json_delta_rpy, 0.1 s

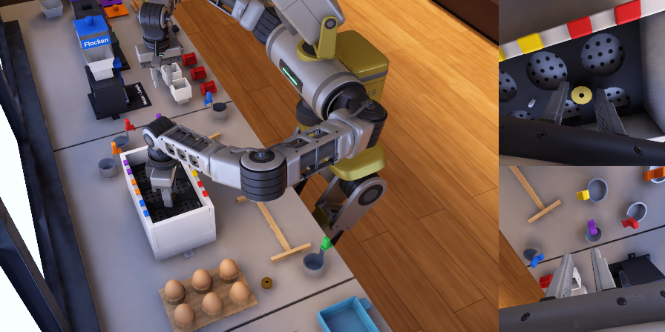R 369 -261 222, -1 -6 -100, 100 -9 0, 26. L 464 53 111, 1 0 -100, 49 87 0, 36. Base. Camera 629 900 1070, -29 -64 -71, -91 41 0

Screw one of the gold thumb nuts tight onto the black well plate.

{"left": {"rotation": {"roll": 0.0, "pitch": 0.1, "yaw": 11.6}}}
